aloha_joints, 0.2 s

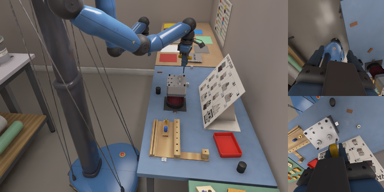R joints -44 46 56 1 -102 -119, 516 203 1085, -1 1 -100, 29 96 0, 19. L joints 62 -1 112 0 -111 0, 239 516 1003, 0 0 -100, 88 -47 0, 77. Torso joints 845. Base. Camera 430 -914 1650, -12 80 -59, 99 12 -3
[1.084, -0.017, 1.960, 0.000, -1.945, -0.002, 0.82, -0.760, 0.799, 0.970, 0.016, -1.772, -2.085, 0.21, 0.845, 0.000, 0.000, 0.000]

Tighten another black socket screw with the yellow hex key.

[1.085, -0.017, 1.959, 0.000, -1.945, -0.003, 0.82, -0.754, 0.810, 0.934, 0.010, -1.747, -2.405, 0.00, 0.845, 0.000, 0.000, 0.000]
